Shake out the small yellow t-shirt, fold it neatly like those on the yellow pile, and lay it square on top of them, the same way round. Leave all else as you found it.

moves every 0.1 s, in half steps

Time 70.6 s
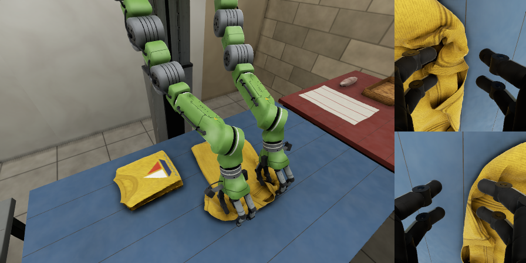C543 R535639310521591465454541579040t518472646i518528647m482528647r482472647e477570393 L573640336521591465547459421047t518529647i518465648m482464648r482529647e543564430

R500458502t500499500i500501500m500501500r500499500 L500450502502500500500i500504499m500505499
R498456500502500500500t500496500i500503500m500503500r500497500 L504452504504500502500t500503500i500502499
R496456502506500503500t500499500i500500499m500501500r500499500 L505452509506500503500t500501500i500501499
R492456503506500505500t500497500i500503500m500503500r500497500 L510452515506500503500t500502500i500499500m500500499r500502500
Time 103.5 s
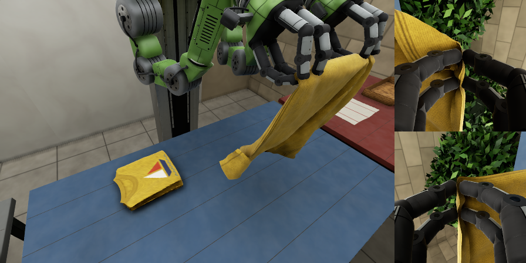C543 R543532319543553427473585546000t518490645i518506643m482507644r482491645e490566388 L585532344543553427527415455000t518509644i518494643m482493644r482508644e550566424

R440634600525500513500 L440634600524500515500
R475556541509500505500 L477556542509500505500
R533420443485500492500 L533418443485500490500
R537426438 L537424438487500492500
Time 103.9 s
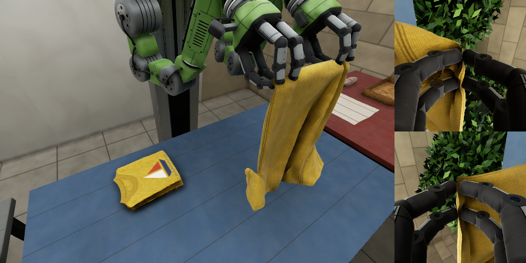C543 R540537325542555428472584547000t518490645i518506643m482507644r482491645e487571392 L582536349543555428528416453000t518509644i518494643m482492644r482508644e548570429

R488552519509500505500 L490552521509500507500
R458602572519500510500 L458602572519500510500
R490490519498500498500 L488490517498500498500
R540384436477500487500 L538384436477500487500
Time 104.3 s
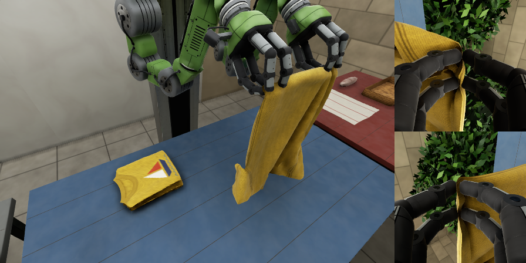C543 R539537326542555428472583548000t518490645i518506643m482507644r482491645e485573395 L581537351542555428528417452000t518509644i518494643m482492644r482508644e547572433

R548402419481500490500 L549402421481500490500
R522476462494500497500e510480483 L524476463494500495500
R477564540511498505500e466528536 L477562540511500505500
R438628606525500513500 L436628605522500515500
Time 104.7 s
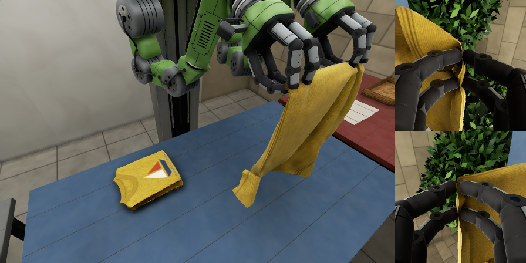C543 R541540323542557429471582549000t518490645i518506643m482507644r482491645e488568391 L583539348542557429529418451000t518509644i518494643m482492644r482508644e549568428

R440618600523500513500 L440618600522500515500
R472558547511500507500 L472558547
R508508487504500502500 L508506487504500502500
R530474451498500500500 L530474451498500498500
